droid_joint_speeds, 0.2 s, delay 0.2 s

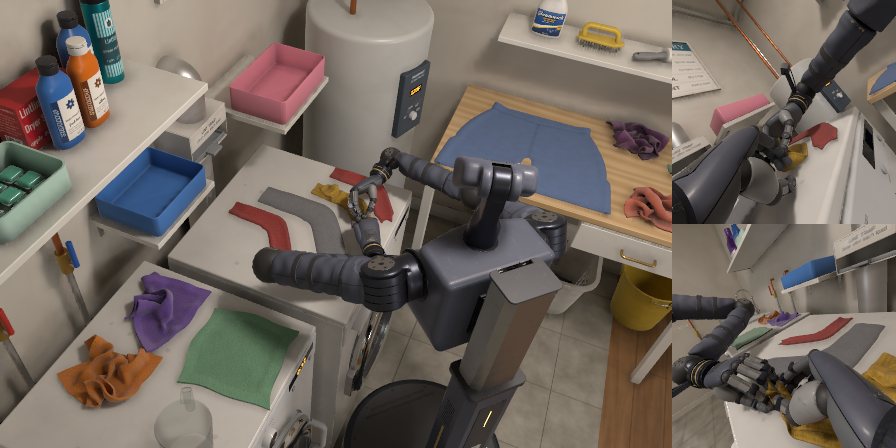R joints 65 7 -65 41 128 -90 -32, 508 48 900, -81 28 -52, 24 96 14, 5, tips 16 39 123, 21 59 125, 4 60 125, -13 55 122, -27 57 109. L joints 65 38 -113 131 -33 -86 102, 467 55 873, 68 -16 -71, -69 17 -70, 14, tips 15 -33 124, 21 -61 125, 4 -61 125, -12 -62 122, -28 -64 110. Torso joints 641. Base. Camera -680 726 2224, 63 -31 -71, -39 -92 6

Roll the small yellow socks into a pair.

[0.00, 0.00, 0.00, 0.00, 0.00, 0.00, 0.00, 1.00, 0.000, 0.000, 0.000, 0.000, 0.000, 0.000, 0.000, 0.000, 0.000, 0.000, 0.000, 0.000, 0.000, 0.000, 0.000, -0.02, -0.01, 0.00, -0.05, -0.09, 0.02, 0.05, 0.84, 0.000, 0.000, 0.000, 0.000, -0.005, 0.000, 0.000, 0.000, 0.000, 0.000, 0.000, 0.000, 0.000, 0.000, 0.000, 0.000, 0.000, 0.000, 0.00]
